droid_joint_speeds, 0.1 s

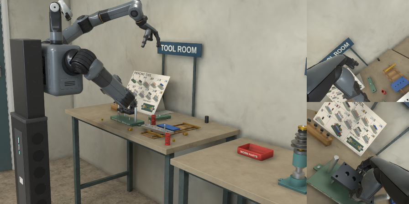R joints 46 15 -66 92 11 -84 78, 554 91 880, 0 1 -100, 100 0 0, 53, tips 17 11 124, 27 81 125, 6 81 125, -14 43 56. L joints 120 33 -79 60 -91 84 -126, 601 -89 1296, 0 0 -100, -100 0 0, 96, tips 17 13 122, 29 -106 123, 6 -107 125, -13 -40 67. Torso joints 686. Base. Camera -741 -1735 1393, 63 75 -20, 77 -64 1

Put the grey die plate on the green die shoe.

[-0.03, -0.02, -0.04, -0.06, -0.04, 0.06, 0.02, 0.60, 0.000, 0.000, 0.000, 0.000, 0.000, 0.000, 0.000, 0.000, 0.000, 0.000, 0.000, 0.000, 0.00, 0.01, 0.00, 0.02, 0.00, 0.00, 0.01, 0.00, 0.000, 0.000, 0.000, 0.000, 0.000, 0.000, 0.000, 0.000, 0.000, 0.000, 0.000, 0.000, 0.000, 0.000, 0.000, 0.00]
